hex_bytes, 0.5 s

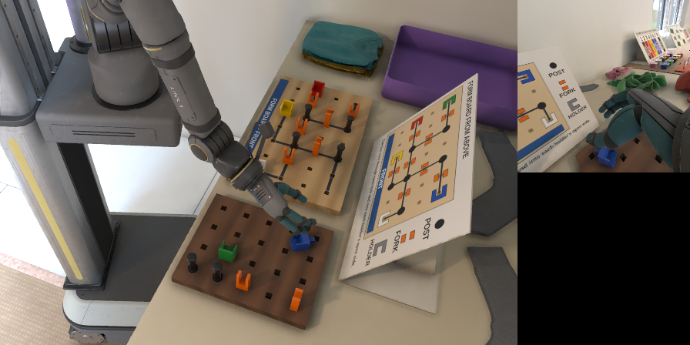R 126 671 491, 79 59 18, 19 4 -98, 40, tips 13 13 104, 18 66 105, 3 66 105. Base. Camera 1573, 4 76 65, 100 -6 0

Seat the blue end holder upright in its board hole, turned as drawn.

6668148FD7C281B837824800800800800800800800800800800800800
